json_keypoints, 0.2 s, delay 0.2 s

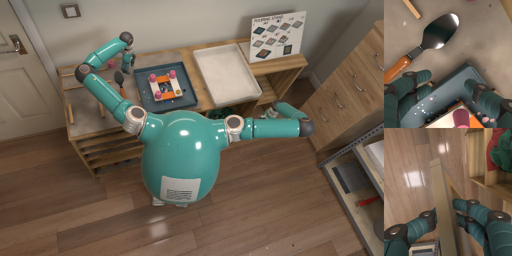R 302 -528 -14, 1 0 -100, 96 27 1, 8, tips 0 -13 144, 12 13 145, -12 11 146. L 520 334 134, -1 0 -100, 94 -35 -1, 46, tips 0 32 146, 12 -31 147, -12 -31 147. Base. Camera -543 93 1476, 46 -10 -88, 3 -99 13
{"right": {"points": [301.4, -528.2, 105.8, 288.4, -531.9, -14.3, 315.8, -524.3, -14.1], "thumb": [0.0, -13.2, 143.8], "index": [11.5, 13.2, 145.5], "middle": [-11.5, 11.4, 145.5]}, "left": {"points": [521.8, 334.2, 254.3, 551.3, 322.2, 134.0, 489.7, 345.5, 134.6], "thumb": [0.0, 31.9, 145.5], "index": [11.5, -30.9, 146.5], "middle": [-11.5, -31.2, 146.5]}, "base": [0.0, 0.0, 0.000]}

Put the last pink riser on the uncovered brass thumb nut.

{"right": {"points": [301.4, -528.1, 106.1, 292.5, -530.9, -13.9, 312.1, -525.5, -13.8], "thumb": [0.0, 6.0, 134.6], "index": [11.5, -4.2, 138.1], "middle": [-11.5, -1.6, 139.5]}, "left": {"points": [589.0, 430.0, 253.6, 618.9, 443.0, 133.6, 558.7, 416.8, 133.7], "thumb": [0.0, 32.0, 145.5], "index": [11.5, -31.5, 146.4], "middle": [-11.5, -31.3, 146.5]}, "base": [0.0, -0.1, 0.000]}
